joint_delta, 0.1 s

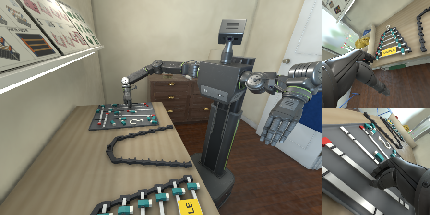R joints 89 73 -120 58 147 -67 -103, 454 -517 18, 0 -1 -100, 40 92 -1, 9, tips 13 28 105, 20 49 106, 6 49 106, -8 34 55, -18 33 50. L joints 27 103 -12 119 91 -64 28, 437 400 270, 0 0 -100, -100 0 0, 81, tips 13 10 103, 18 -89 104, 3 -90 105, -11 -90 102, -24 -88 86. Torso joints 690. Base. Camera 948 475 523, -58 -70 -42, -78 63 4

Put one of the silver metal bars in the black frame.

R505502500504496498504491t500505498i500498499m500499499r500501498l501500499 B500500500
